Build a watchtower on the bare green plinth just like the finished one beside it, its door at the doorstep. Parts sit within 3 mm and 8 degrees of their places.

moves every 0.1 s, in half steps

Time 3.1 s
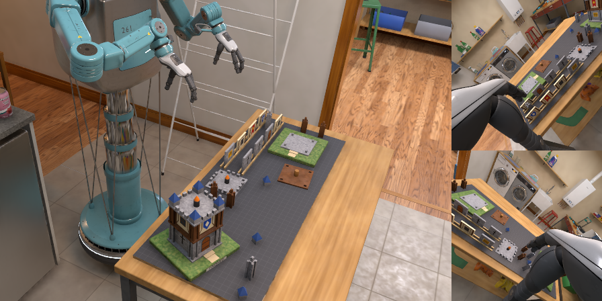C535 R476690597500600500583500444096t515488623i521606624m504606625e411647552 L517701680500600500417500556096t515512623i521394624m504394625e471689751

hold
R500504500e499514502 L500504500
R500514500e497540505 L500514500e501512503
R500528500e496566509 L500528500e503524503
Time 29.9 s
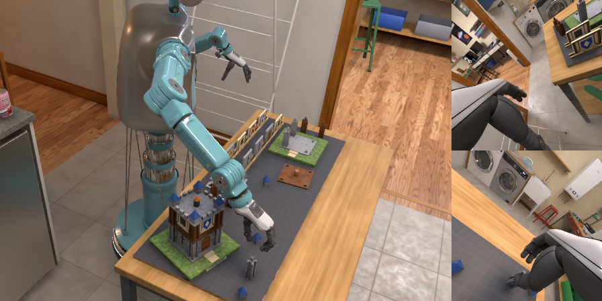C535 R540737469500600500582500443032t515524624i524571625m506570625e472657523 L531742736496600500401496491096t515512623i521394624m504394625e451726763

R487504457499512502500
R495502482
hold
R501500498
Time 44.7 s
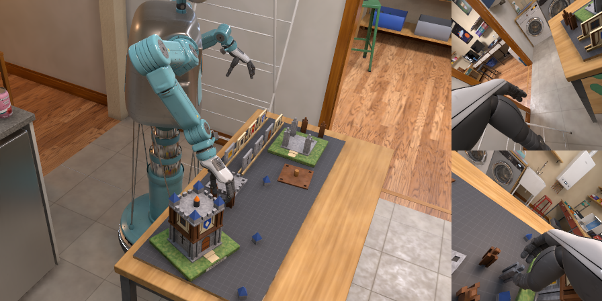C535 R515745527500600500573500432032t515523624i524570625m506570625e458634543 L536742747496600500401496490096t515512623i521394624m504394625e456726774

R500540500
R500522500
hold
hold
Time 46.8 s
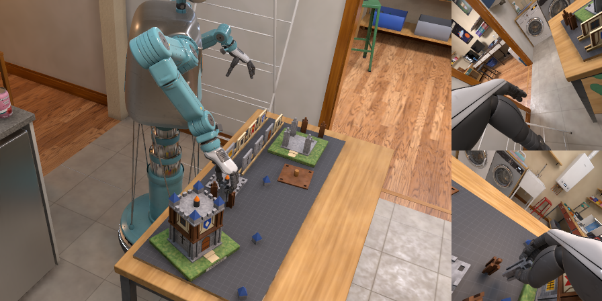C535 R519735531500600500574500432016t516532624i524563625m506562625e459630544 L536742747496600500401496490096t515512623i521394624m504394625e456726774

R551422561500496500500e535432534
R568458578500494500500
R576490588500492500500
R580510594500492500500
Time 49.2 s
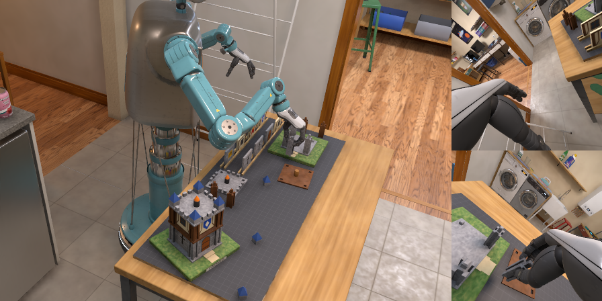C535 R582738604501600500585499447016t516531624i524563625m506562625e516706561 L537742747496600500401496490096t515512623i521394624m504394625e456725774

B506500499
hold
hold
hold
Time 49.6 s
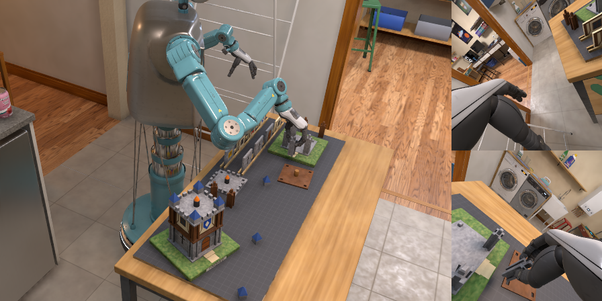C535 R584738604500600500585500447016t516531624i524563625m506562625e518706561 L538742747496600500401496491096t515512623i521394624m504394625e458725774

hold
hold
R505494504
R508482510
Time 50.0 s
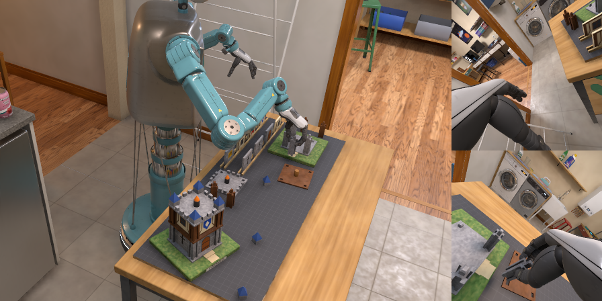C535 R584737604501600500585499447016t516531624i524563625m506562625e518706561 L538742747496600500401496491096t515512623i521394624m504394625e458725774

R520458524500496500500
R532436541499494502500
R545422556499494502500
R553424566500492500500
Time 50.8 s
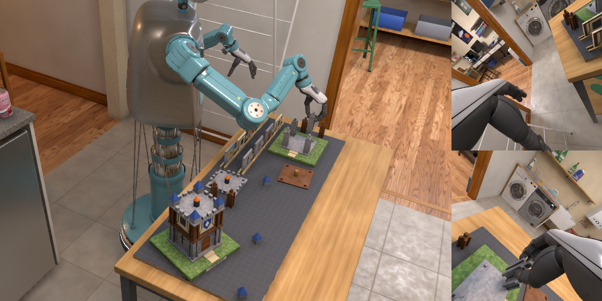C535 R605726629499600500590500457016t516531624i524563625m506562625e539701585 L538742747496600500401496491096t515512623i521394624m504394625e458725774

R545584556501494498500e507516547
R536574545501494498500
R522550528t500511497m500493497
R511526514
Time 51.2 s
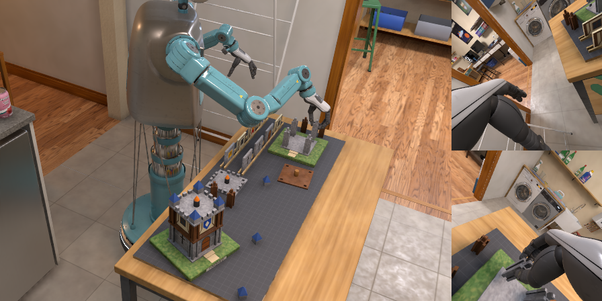C535 R611738638500600500592500460016t515531624i524563625m506561625e540704594 L538742747496600500401496491096t515512623i521394624m504394625e458726774

R505512504
hold
hold
hold
hold
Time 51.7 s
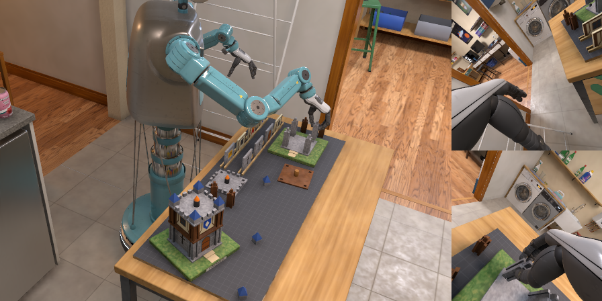C535 R612739638500600500591500460016t515531624i524563625m506561625e540704595 L538742747496600500401496491096t515512623i521394624m504394625e458725774

R498500499498500499500
R498502499496502500500
R500506500496502500500
R500508500497500501500
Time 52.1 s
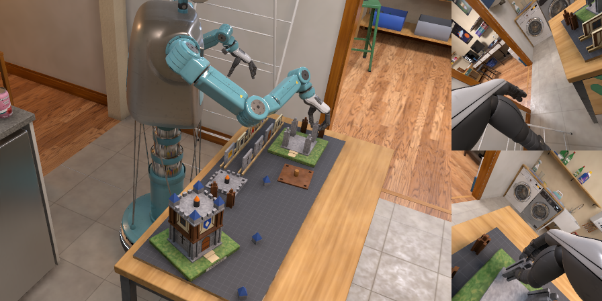C535 R612740638500600497591499459016t515531624i524563625m506561625e540704595 L538742747496600500401496491096t515512623i521394624m504394625e458725774

R500510500
R500510500
R500510500
R500510500
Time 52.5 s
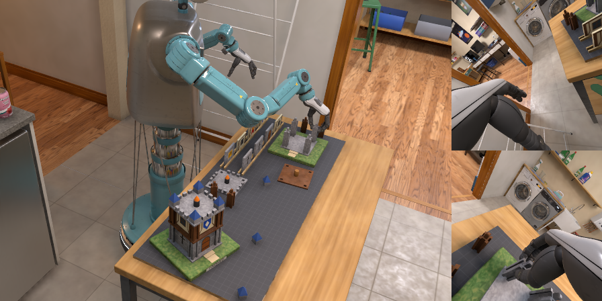C535 R612742638500600497591499459016t515531624i524563625m506561625e540705595 L538742747496600500401496491096t515512623i521394624m504394625e458725774

R500510500
R500510500
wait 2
Rt500509498i500496499m500495498
Rt500503499i500499499m500498499
Rt500499500i500501500m500501500
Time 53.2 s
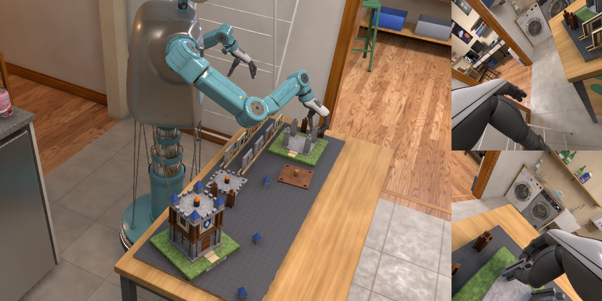C535 R612743638500600497591499459017t515530624i524563625m507562625e539705596 L538742747496600500401496491096t515512623i521394624m504394625e458725774

Rt500499500i500502500m500501500
Rt500499500i500502500m500502500
Rt500498500i500503500m500503500
Rt500495500i500504500m500507500
hold
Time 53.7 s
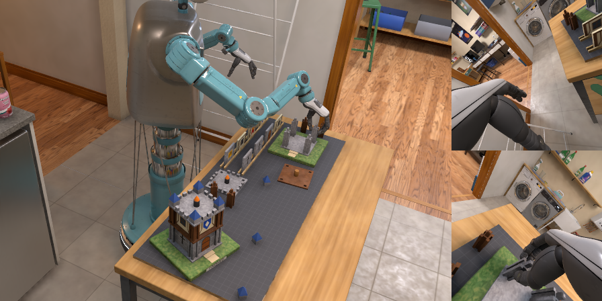C535 R612744638500600497591499459024t515527624i524566625m507566625e539706596 L538742747496600500401496491096t515512623i521394624m504394625e458726774

Ri500502501m500503500
Ri500501501m500501500
hold
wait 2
R500492500503500499500
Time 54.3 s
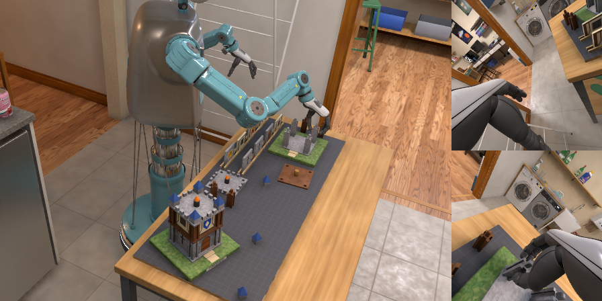C535 R612744638500600497591499459030t515524624i524569626m507569625e539706596 L538742747496600500401496491096t515512623i521394624m504394625e458725774

R496480498505500498500
R489452495504500500500
R477432492
R448438483
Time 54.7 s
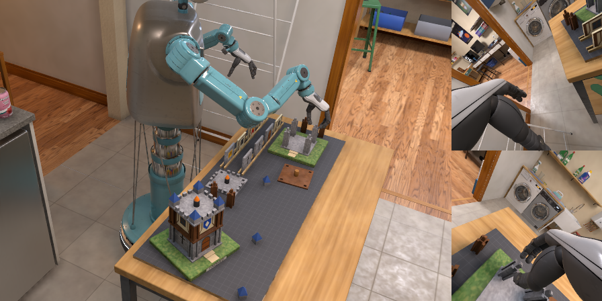C535 R609735637500600500591500459030t515524624i524569626m507569625e540704593 L538742747496600500401496491096t515512623i521394624m504394625e458725774

R416460472500502500500e479506446
R394484462500504500500e464518435
R384502460e452524436
R382512461499504502500e447524438
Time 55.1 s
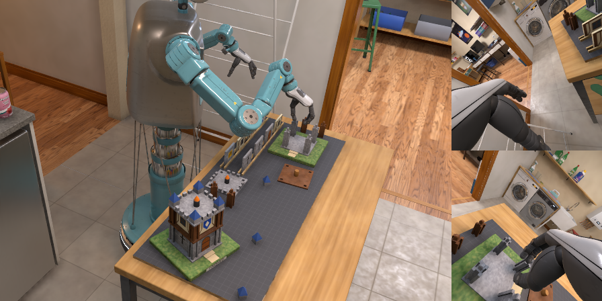C535 R589730630501600500591499458030t515524624i524569626m507569625e532707580 L538742747496600500401496491096t515512623i521394624m504394625e458725774

R382516461e455502431
R384532460e453492425
R388548461500502504500e442500434
R402552468e440508448
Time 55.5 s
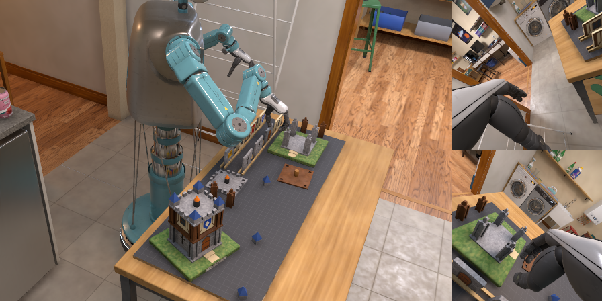C535 R565736622501600500590499457030t515524624i524569626m507569625e521708566 L538742747496600500401496491096t515512623i521394624m504394625e458725774

R423548476499502502500e449510463
R452532484499502502500
R477516492
R493506497
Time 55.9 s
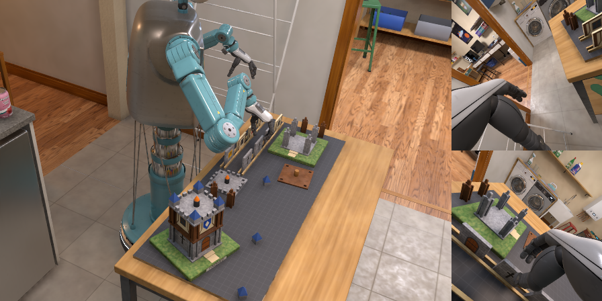C535 R553742619500600500590500455030t515524624i524569626m507569625e513709560 L538742747496600500401496491096t515512623i521394624m504394625e458726774

hold
hold
R500516500
R499530502
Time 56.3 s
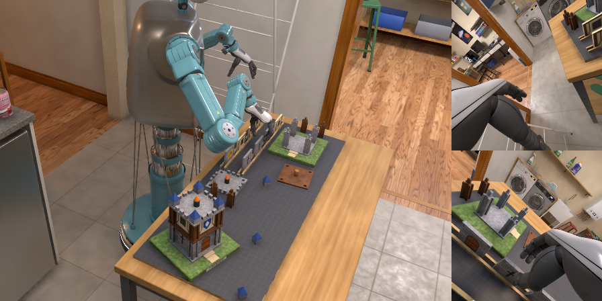C535 R553744619500600500590500455030t515524624i524569626m507569625e513709560 L538742747496600500401496491096t515512623i521394624m504394625e458725774

R498532499
R500524500
R500514500
hold
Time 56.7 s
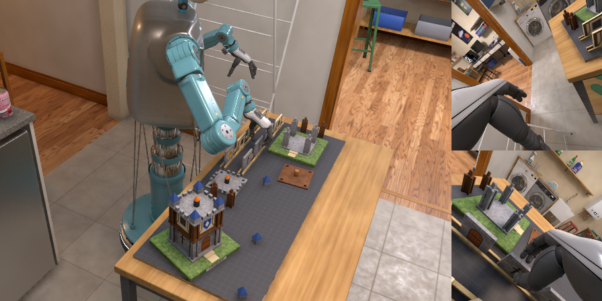C535 R553749619500600500590500455030t515524624i524569626m507569625e511711560 L538742747496600500401496491096t515512623i521394624m504394625e458726774

hold
hold
Rt500505500i500494500m500495500
hold
Ri500494500m500495500
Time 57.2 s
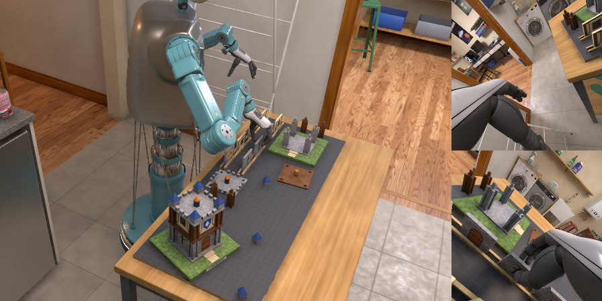C535 R553749619500600500590500455021t515528624i524564626m507565625e511711560 L538742747496600500401496491096t515512623i521394624m504394625e458726774

Rt500504500i500494500m500495500
Rt500504500i500494500m500495500
Ri500493500m500495500
Rt500504500i500493499m500495500
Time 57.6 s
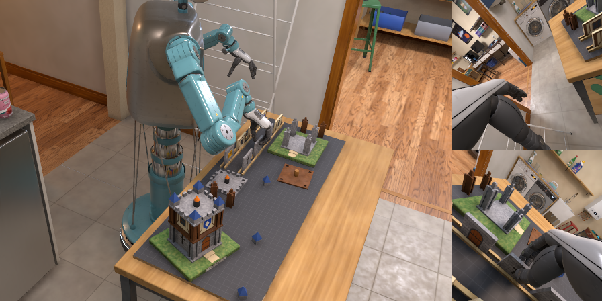C535 R553749619500600500590500455011t516532624i524556626m507559625e511711560 L538742747496600500401496491096t515512623i521394624m504394625e458726774

Rt500504500i500493499m500495500
Rt499504500m500495500
Rt500499500i499500500m500494500
Rt500502499i499498499m500499499
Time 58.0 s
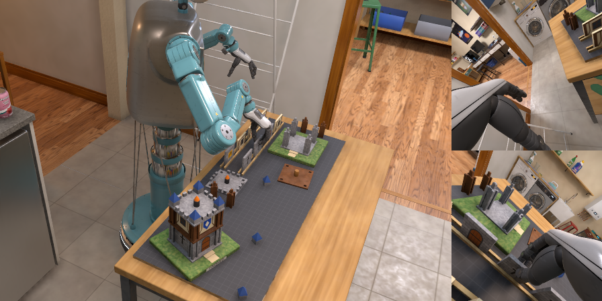C535 R553749619500600500590500455006t515532625i524554626m507554626e511711560 L538742747496600500401496491096t515512623i521394624m504394625e458726774

Rt500507498i499496499m499499499
Rt501512497i499495498m499498498
Rt501512497i498494498m499496498
R500496500
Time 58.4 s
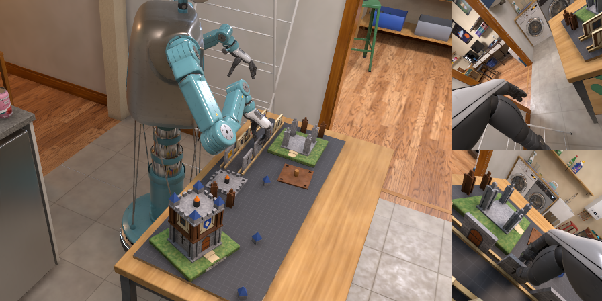C535 R553749619500600500590500455004t515535624i524553626m506554625e511711560 L538742747496600500401496491096t515512623i521394624m504394625e458726774

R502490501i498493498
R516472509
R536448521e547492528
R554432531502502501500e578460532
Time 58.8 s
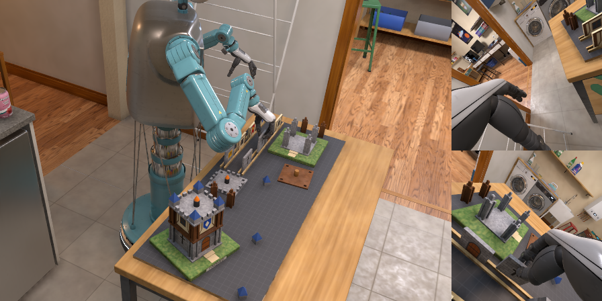C535 R558741621500600500589500455004t515535624i524553626m506554625e515710563 L538742747496600500401496491096t515512623i521394624m504394625e458726774

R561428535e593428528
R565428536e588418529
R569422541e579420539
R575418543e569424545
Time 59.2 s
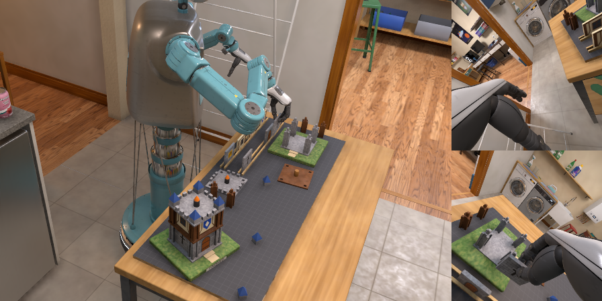C535 R572725630500600500589501455004t515535624i524553626m506554625e534694569 L538742747496600500401496491096t515512623i521394624m504394625e458725774

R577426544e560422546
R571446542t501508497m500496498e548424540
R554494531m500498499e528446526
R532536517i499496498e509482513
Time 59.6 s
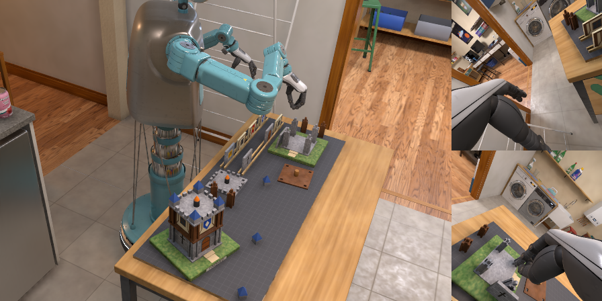C535 R585719637499600500589501455000t515541622i523550625m506550623e544680578 L538742747496600500401496491096t515512623i521394624m504394625e458725774

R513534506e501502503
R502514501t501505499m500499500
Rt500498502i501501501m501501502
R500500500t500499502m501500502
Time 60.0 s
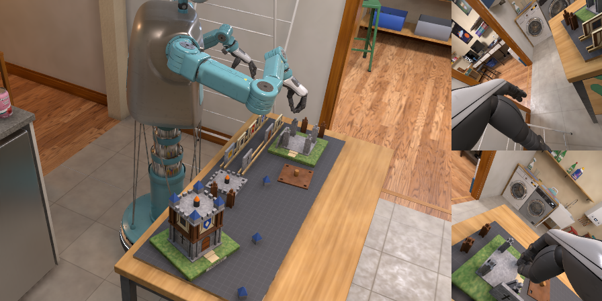C535 R586722638500600501589501455000t515540624i524551625m506551625e544680578 L538742747496600500401496491096t515512623i521394624m504394625e458726774

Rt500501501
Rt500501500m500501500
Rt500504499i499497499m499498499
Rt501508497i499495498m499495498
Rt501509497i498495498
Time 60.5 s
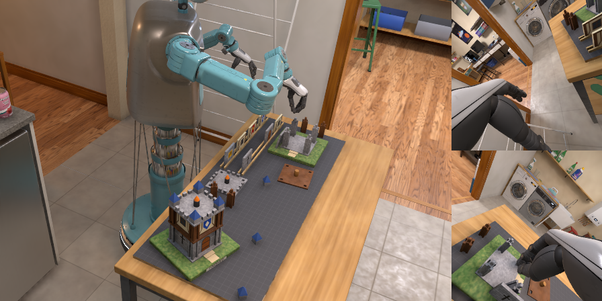C535 R586722638500600501589501455000t515542624i524549625m506549625e544680578 L538742747496600500401496491096t515512623i521394624m504394625e458725774

Rt500503499i499499499m500499500
Rt500499500i500504501m500498499
Rt500486503i502518504m499492489
Rt500474504i499533504m498487471
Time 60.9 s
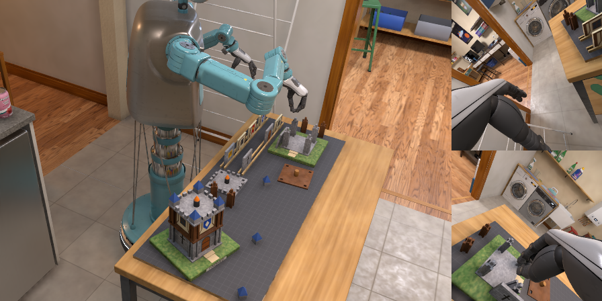C535 R586722638500600501589501455004t515534626i525561628m505544618e544680578 L538742747496600500401496491096t515512623i521394624m504394625e458725774

Rt498458500i493546498m499493459
Rt501465498i493532497m501502464
Rt500472496i495519496m502505482
Rt501485496i496511496
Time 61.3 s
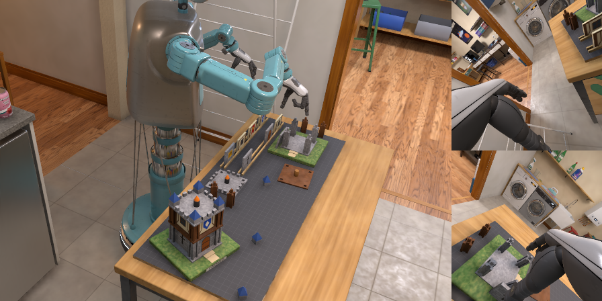C535 R586722638500600501589501455063t515493624i518600626m506542577e544680578 L538742747496600500401496491096t515512623i521394624m504394625e458725774

Rt500492498m501502497
Rm500502497
R500498500t500506502i499494502
R500492500500498500500t500512502i500489503m500500498
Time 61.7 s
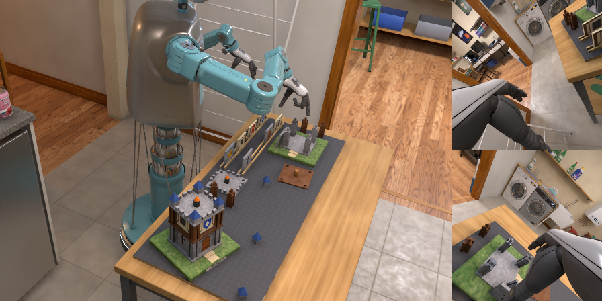C535 R586722638500600501589501455067t515491624i515602625m506544574e544680578 L538742747496600500401496491096t515512623i521394624m504394625e458725774

R498490499500490500500t500507501i500494501m500500499
R495494496500472500500t500502501i500497501
R490502493500456500500t500498499i500502499m500500501
R489510491498446499500
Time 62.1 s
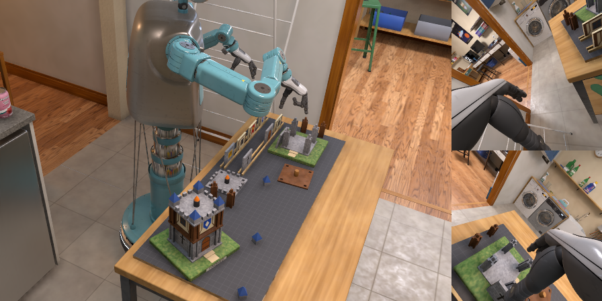C535 R585721637500600500597500477059t516496625i515597626m506544574e542679573 L538742747496600500401496491096t515512623i521394624m504394625e458725774

R487514490498442499500
R487514490500440500500
R489514491500442500500e463490447
R489514491500442500500e463490452
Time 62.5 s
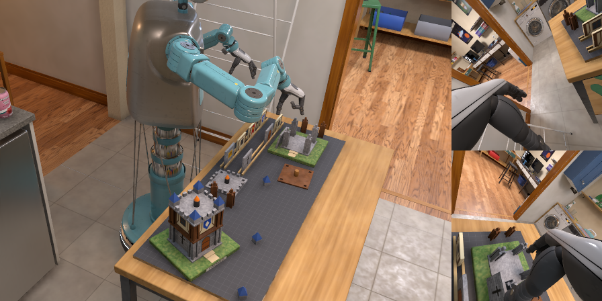C535 R582724635500600499598500520058t516496624i515594627m506543574e534678562 L538742747496600500401496491096t515512623i521394624m504394625e458725774

R488514492500442500500e465490457
R488514492500442500500
R489514491500442500500
R487514490500442500500
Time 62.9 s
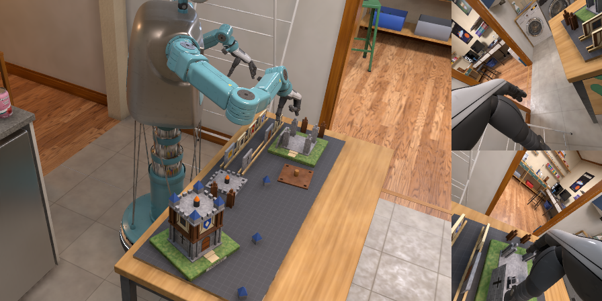C535 R580727633501600499581500559058t516496624i515594627m506543574e527676554 L538742747496600500401496491096t515512623i521394624m504394625e458725774

R487514490500440500500
R489516491498440499500
R491520491499448497500
R493532492500462500500
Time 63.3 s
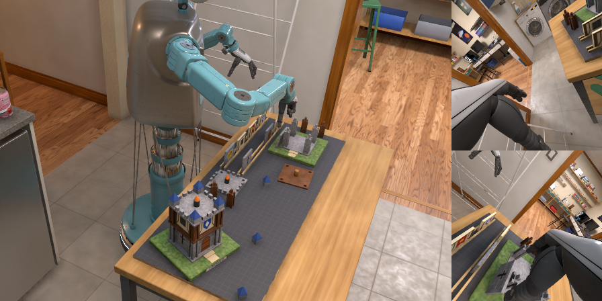C535 R577731631502600499552500585058t516496624i515594627m506543574e524676552 L538742747496600500401496491096t515512623i521394624m504394625e458725774

R495538496500478500500
R498530499
R500518500
hold
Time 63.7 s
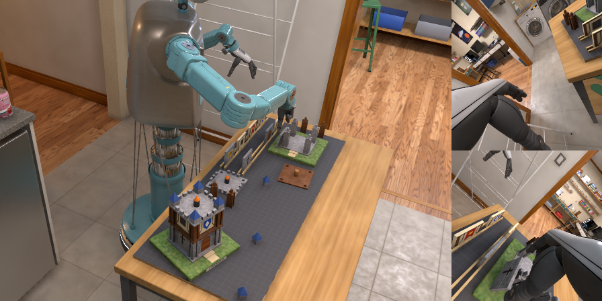C535 R577737631502600499547500588058t516496624i515594627m506543574e524678552 L538742747496600500401496491096t515512623i521394624m504394625e458725774

hold
hold
R500506500
R500512500500498500500
R500516500
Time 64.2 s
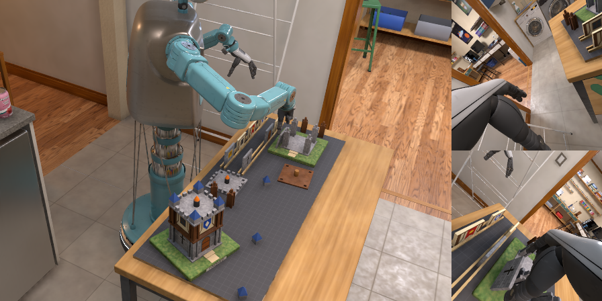C535 R577738631502600499546500589058t516496624i515594627m506543574e524679552 L538742747496600500401496491096t515512623i521394624m504394625e458725774

R501516498
R501516498
R500516500
R500516500
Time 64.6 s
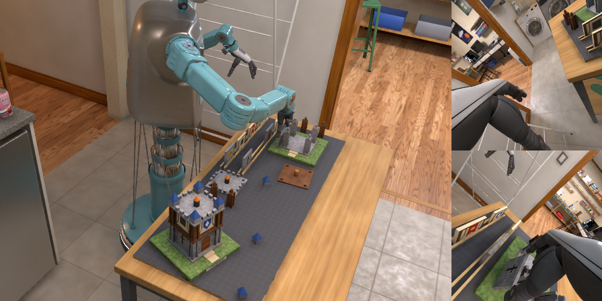C535 R577742630502600499546500589058t516496624i515594627m506543574e524680552 L538742747496600500401496491096t515512623i521394624m504394625e458725774

R500518500499500502500
R500518500
R500516500
R500510500
